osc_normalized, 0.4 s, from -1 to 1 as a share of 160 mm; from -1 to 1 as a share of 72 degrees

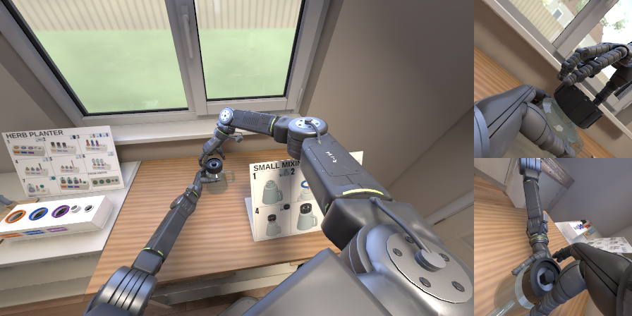R 600 -194 962, 0 0 -100, 0 100 0, 81, tips 13 -10 103, 20 89 104, 5 90 106, -8 34 56, -18 33 50. L 602 -193 894, 1 -100 -7, -100 -1 0, 81, tips 13 10 103, 18 -83 105, 4 -85 107, -10 -87 103, -23 -88 85. Base. Head -29 43. Camera 126 -42 1434, 64 -36 -68, -49 -87 0

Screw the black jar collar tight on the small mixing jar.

[-0.001, 0.004, -0.020, 0.000, 0.000, 0.000, -0.58, -0.002, 0.081, 0.006, 0.000, -0.068, 0.005, -0.001, -0.078, 0.000, 0.000, 0.000, 0.000, 0.000, 0.000, 0.000, 0.000, 0.000, 0.000, 0.000, 0.000, 0.000, -0.64, 0.000, 0.000, 0.000, 0.000, 0.000, 0.000, 0.000, 0.000, 0.000, 0.000, 0.000, 0.000, 0.000, 0.000, 0.000, 0.000, 0.000, 0.000, 0.000, 0.000]
